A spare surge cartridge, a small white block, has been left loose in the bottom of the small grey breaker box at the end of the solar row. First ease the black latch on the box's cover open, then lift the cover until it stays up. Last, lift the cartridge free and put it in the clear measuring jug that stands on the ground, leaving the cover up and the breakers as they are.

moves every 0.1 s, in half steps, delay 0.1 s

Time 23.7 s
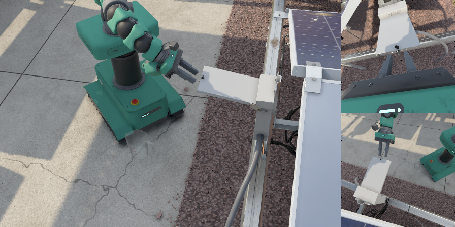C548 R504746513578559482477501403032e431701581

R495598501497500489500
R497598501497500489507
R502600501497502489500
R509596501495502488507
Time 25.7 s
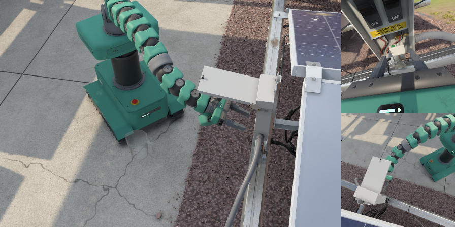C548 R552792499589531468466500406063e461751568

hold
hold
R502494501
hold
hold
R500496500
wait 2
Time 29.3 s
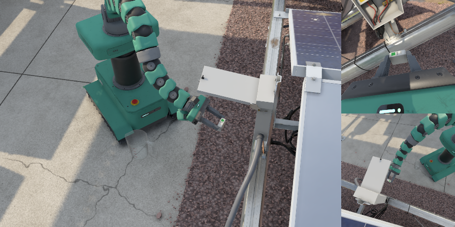C548 R527811514582543461452513413044e454739576

R429572558525518505500e492510521
R428570555525520505500e488508516
R427570552526522504500e479512508
R429574558528522503500e477520507
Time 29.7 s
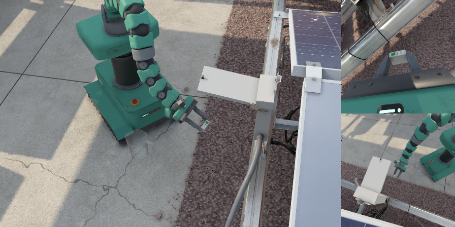C548 R511826525575552459440525424044e450740580

R428570555530524501500
R427574557531526502500
R430572556530526501500
R429572558530528501500
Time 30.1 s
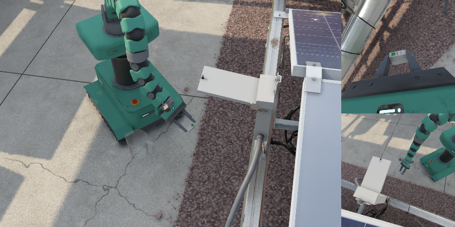C548 R496842536567561458428539443044e445744581

R428570555528528500500
R428572555528528500500
R428572555528530500500
R428568555527530502500
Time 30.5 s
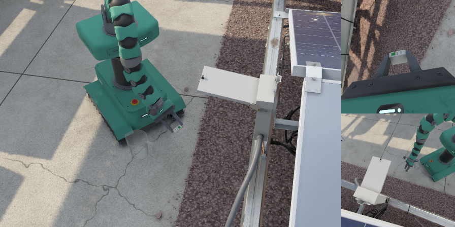C548 R481857548558570458419548467044e436752581

R428568555525530501500
R429570558525530501500
R429570558524530503500
R428568555522530502500
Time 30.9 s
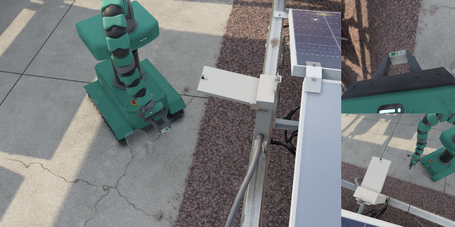C548 R465873559549577460415552496044e426762580

R428568555522532502500
R427570557522532502500
R428568555522532502500
R428568555522532502500
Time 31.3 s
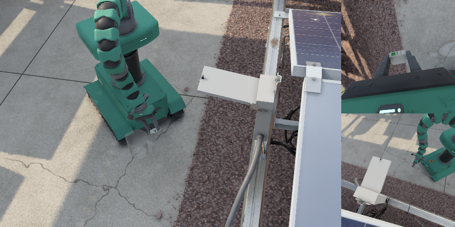C548 R450888571540584463416550523044e415775580

R429568558521534503500
R428566555520534502500
R430566556520532502500e463562511
R436558548519528504500
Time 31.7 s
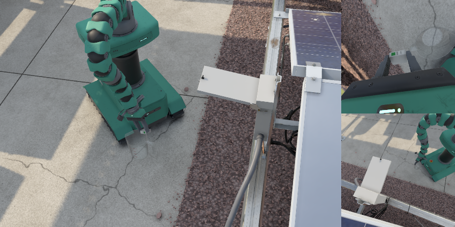C548 R434904583531590468425544550044e401790583

R446548540514524504500
R459536529511520502500
R472524520508514502500
R484512511
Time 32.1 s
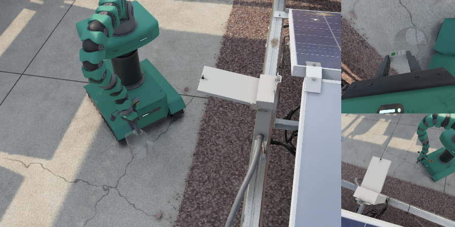C548 R423915592524593473436537567044e393800586

R494502506502502501500
hold
hold
hold
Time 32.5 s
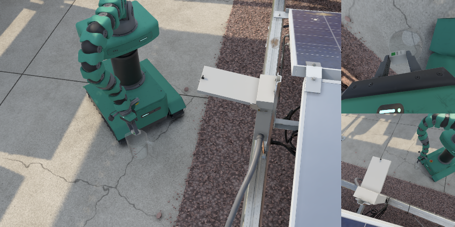C548 R421917593523594474438535570044e392802586

hold
R500498500
R500500500
hold
hold
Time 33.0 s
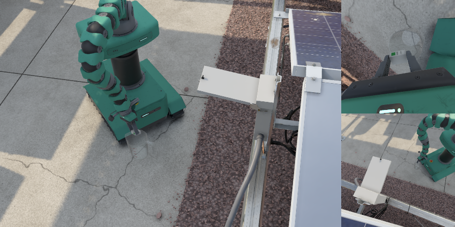C548 R421917593523594474438535570044e392802586

hold
R500514500507500504500
R500534500511500509500
R498556499516500516500
R499568497520500521500
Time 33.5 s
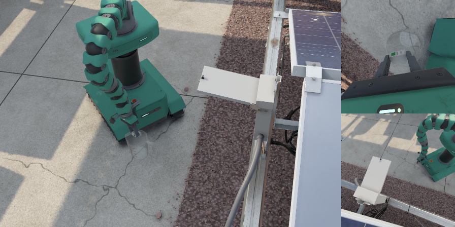C548 R421922593519596479436528572044e396804585

R500572496523500520500
R499570497521500519500
R497562501516500516500
R498552499509500512500e560546505
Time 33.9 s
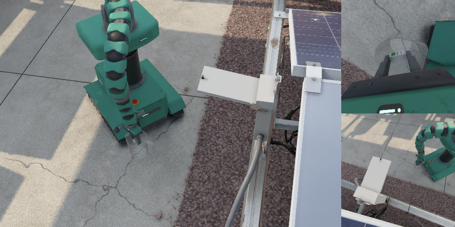C548 R421938592506600494434508574044e415813581

R498544499505500508500
R497534501504500505500
R500524500502500504500e523528509
R501518498e518522508
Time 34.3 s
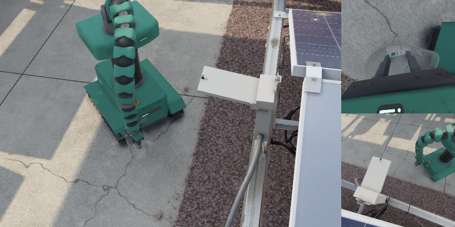C548 R420948593501600499434501575044e424822582

R500508500e512512507
hold
hold
hold
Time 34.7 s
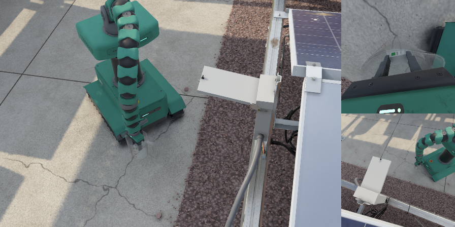C548 R420950593500600499434501575044e426825583

R500498500500500500510
R500498500500500500509
hold
hold
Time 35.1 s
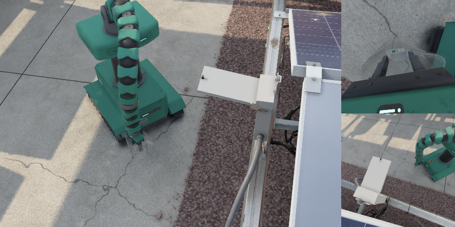C548 R420950593500600499434501575054e426825583

R500494500
R501474498498500496500
R501450498494500494500
R502422497491500492500
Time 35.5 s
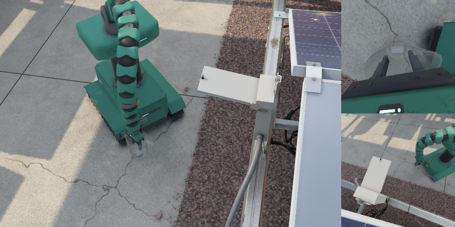C548 R420946592502600498434503575053e425823583

R503406495488500488500
R508396495487500487500e399406517
R510398494485498486500e379418519
R521400484481492484500e386432521
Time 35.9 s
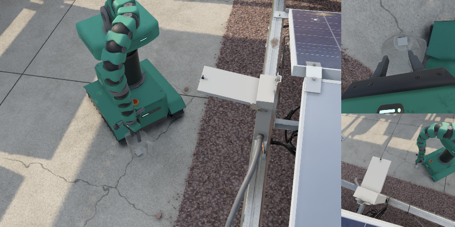C548 R422927592509599489434514574053e412806586

R535408472480486483500
R544424461476480486500
R548440461478476487500e469472514
R547452460479478488500
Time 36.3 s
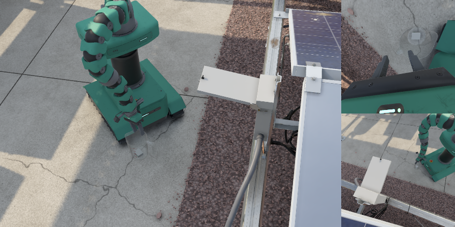C548 R429910586520595476428531562053e395793589

R541460466481480489500
R530470476486486492500
R523478485490490494500
R511486493
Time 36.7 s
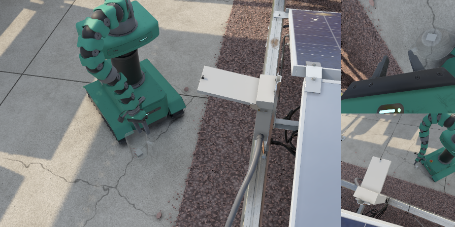C548 R437902579529590468424542549053e393789590

R503494499
hold
hold
hold
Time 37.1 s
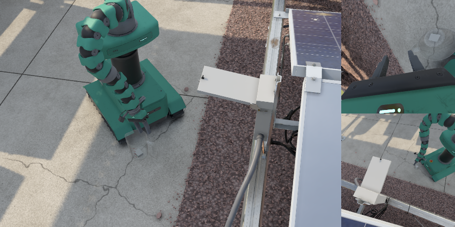C548 R438901579531589467423544547053e393789590

hold
hold
hold
R500498500
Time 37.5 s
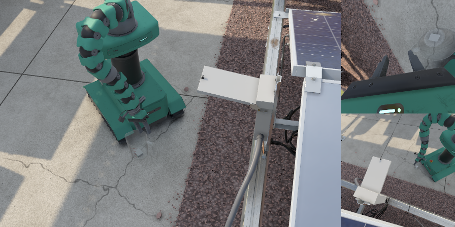C548 R438901579531589467423544547053e393789590

hold
